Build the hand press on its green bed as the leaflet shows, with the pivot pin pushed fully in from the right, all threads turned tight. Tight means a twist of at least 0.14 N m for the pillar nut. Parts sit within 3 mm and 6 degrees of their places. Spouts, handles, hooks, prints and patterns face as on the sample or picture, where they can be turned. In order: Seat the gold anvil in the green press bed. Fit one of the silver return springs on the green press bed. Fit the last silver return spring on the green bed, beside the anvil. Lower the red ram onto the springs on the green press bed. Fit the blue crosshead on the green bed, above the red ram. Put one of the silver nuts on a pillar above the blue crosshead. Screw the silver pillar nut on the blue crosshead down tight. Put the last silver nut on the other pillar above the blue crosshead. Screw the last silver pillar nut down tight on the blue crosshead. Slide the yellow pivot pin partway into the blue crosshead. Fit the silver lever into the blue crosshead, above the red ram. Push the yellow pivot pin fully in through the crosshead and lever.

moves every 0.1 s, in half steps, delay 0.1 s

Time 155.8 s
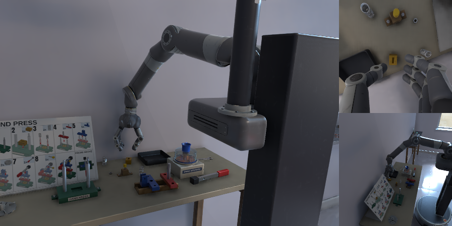C512 R449615578494600500400494495043t500466676i530532678m500532678r470532678e505483522

R502536507500498500500
R504536505
R502536504
R500534503
R500528503
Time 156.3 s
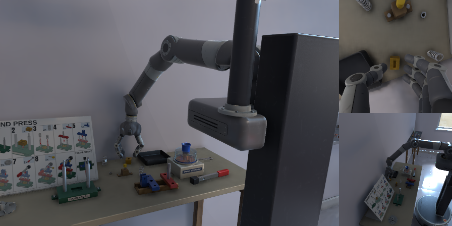C512 R450626579495600499400495494043t500466676i530532678m500532678r470532678e504493524

R500522500
R501516498
R501510498
hold
hold
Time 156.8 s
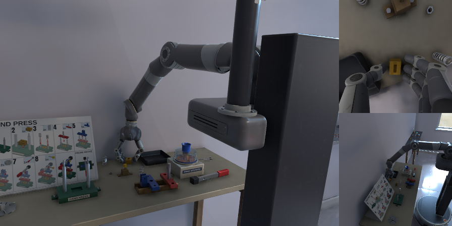C512 R450631579495600499400495494043t500466676i530532678m500532678r470532678e504498524

Rt500504500i500497500m500497500r500497500
Rt500512500i500489500m500489500r500489500
Rt500512500
Rt500512500i500489500m500489500r500489500
Rt500501499i500501500m500501500r500501500
R498500499t500510496i500498499m500495498r500498499
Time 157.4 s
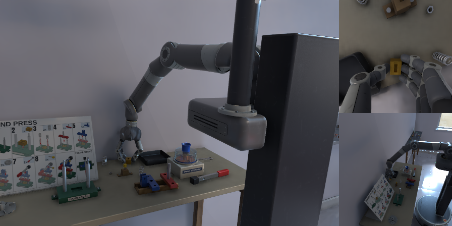C512 R450631579495600500400495494026t500475677i530521678m500524679r470521678e504498524

Rt500520491i500493497m500488496r500493497
Rt500528487i500487495m500483494r500487495
Rt500525488m500482493
Rt500524489i500492498m500474491r500491497
Rt500520491i500498500m500468489
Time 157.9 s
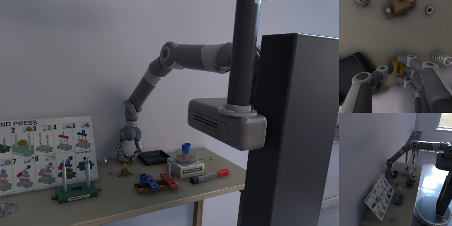C512 R450631579495600500400495494023t500484672i530511673m500531679r470511673e504498524

Ri500500501m500466488r500497500
Rm500465488
hold
hold
R502498501
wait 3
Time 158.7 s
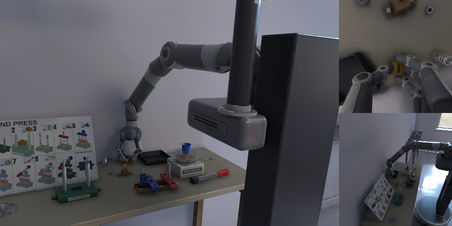C512 R450631579495600499400495494023t500484673i530510674m500531680r470507673e504498524

Ri500500501m500465487r500499500
R500496500
R500484500
R500470500
R500460500t500520492m500464486r500499500
R500456497500498500500
R497454488500492500500
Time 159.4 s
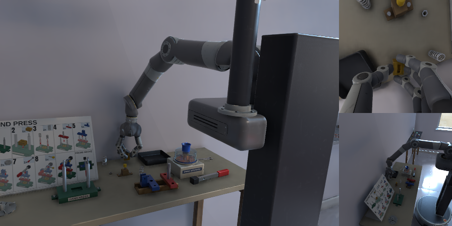C512 R450625579494600500400494494023t500484673i530510675m500531680r470506673e504493524

R493454475500486500500
R491464456500478500500t500521490i500499500m500462485r500499499
R486474442500470500500
R486480435498464499500
R488480436498464499500
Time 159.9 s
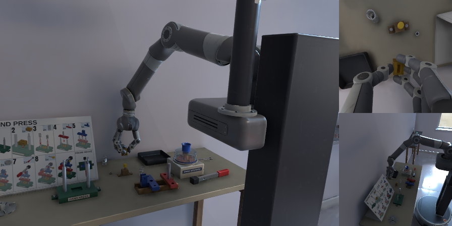C512 R448615569494600499404494474023t500484674i530510675m500531680r470505672e504480521

R490480436500466500500
R493482435500466500500
R492482434498464499500
R494482434498464499500
R494482434500466500500
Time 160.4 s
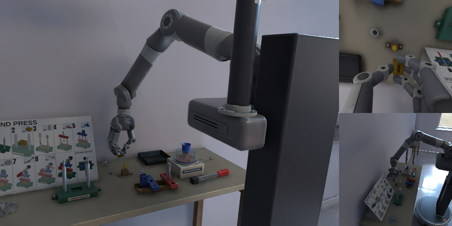C512 R445611551496600497418495443023t500484674i530510675m500531680r470504672e503469516

R497484430500466500500
R500484430498464499500
R500482430498464499500t500520491i500501501m500461484r500500501
R500482430500466500500
R501482428500466500500e493470472
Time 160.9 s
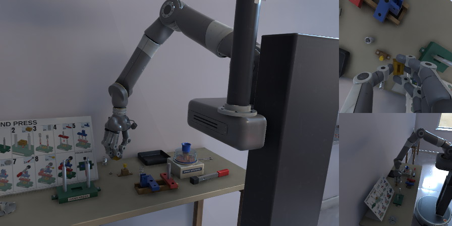C512 R444606531497600496442495419023t500484674i530510676m500530679r470505672e503460510

R502484427498466499500e493472472
R502484427498466499500
R501484428498464499500t500519492i500501500m500463485
R499484427498464499500
R496484428500466500500t500518492r500501500
